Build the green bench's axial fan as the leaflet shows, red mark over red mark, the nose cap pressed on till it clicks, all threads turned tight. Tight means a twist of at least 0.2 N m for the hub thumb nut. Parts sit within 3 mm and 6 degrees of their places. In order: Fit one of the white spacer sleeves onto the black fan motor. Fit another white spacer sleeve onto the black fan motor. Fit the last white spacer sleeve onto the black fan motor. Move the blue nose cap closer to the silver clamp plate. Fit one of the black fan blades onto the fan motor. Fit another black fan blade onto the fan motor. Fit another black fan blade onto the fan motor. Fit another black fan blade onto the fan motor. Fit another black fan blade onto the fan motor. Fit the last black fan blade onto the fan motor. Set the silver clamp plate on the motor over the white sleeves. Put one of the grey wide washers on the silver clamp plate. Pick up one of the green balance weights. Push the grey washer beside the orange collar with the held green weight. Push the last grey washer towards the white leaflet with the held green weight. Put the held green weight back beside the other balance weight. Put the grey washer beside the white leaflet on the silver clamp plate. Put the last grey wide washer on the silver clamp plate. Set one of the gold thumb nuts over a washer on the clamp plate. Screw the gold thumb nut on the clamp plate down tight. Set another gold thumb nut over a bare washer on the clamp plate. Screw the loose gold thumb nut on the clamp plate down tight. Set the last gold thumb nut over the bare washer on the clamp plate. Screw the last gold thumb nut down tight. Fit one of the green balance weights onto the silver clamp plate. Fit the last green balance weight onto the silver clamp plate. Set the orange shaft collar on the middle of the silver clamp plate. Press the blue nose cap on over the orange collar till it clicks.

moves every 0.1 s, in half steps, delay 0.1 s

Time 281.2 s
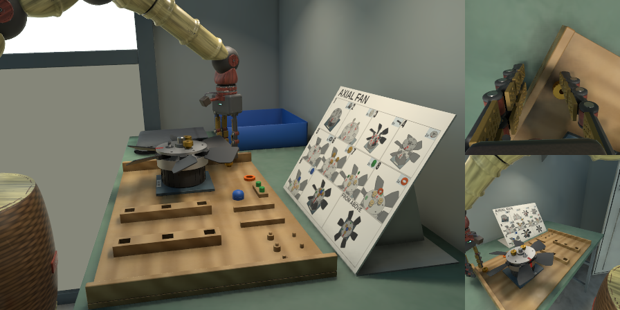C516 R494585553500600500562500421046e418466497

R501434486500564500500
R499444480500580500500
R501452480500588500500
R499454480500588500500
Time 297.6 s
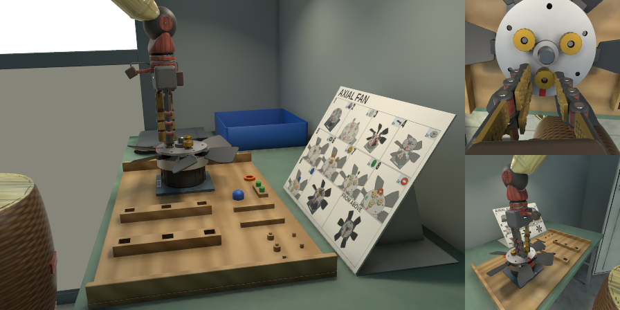C516 R454561505501600500529500404030e380431462

R483496479
R505498484
R526498498
R538498505
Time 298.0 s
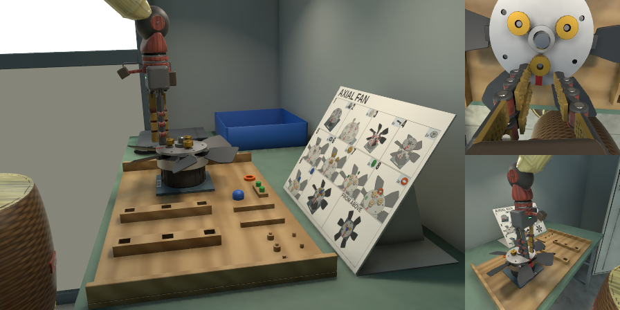C516 R452561503500600500529500404030e379430461

R537498507
R519498511
R499496514
R482496507
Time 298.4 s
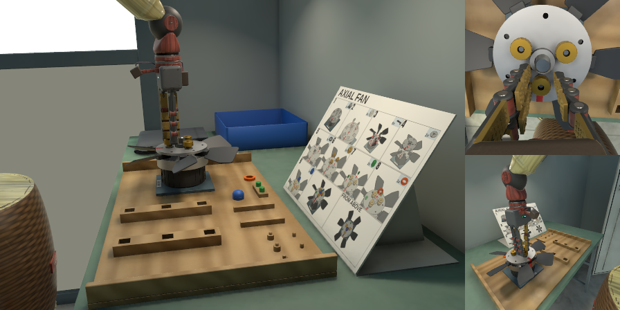C516 R458561505500600500529500404030e383432463

R476496498
R472496494
R472496494
R475496484
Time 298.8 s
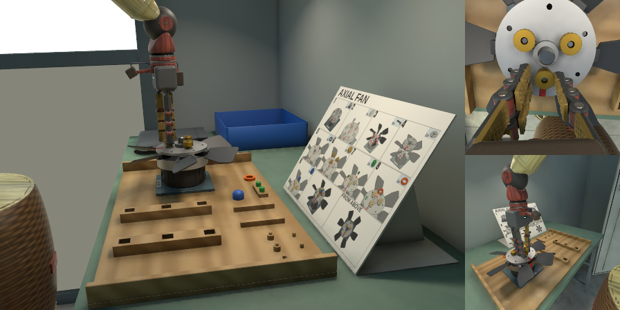C516 R455561505501600500529500404030e380431462

R482496477
R505496486
R526498500
R538498505
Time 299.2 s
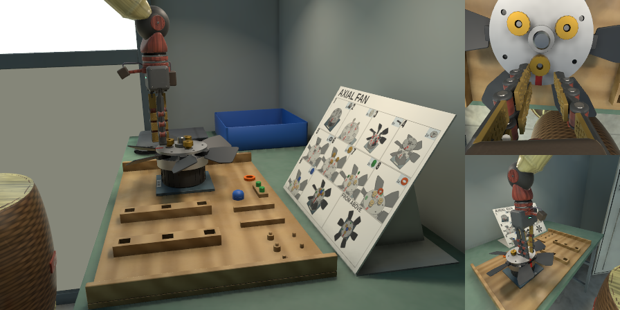C516 R452561503500600500529500404030e377430461

R536498505
R522498502
hold
hold
